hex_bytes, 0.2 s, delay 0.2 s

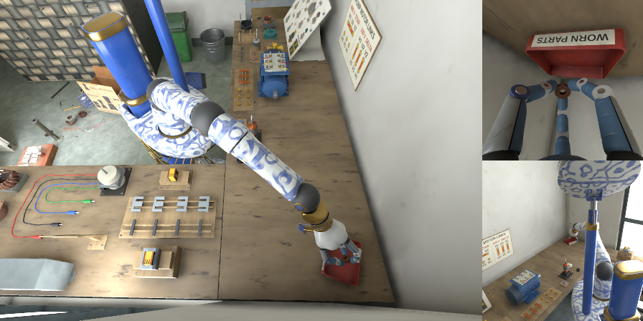R 267 735 98, 53 70 -48, 80 -21 57, 21, tips 0 -18 146, 16 9 147, -17 10 146. Base. Camera 812, -5 86 51, 100 5 0

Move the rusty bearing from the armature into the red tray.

86D7D78CA800800800F5E8008167FE7E07FD7F680C7EB7F4800800800
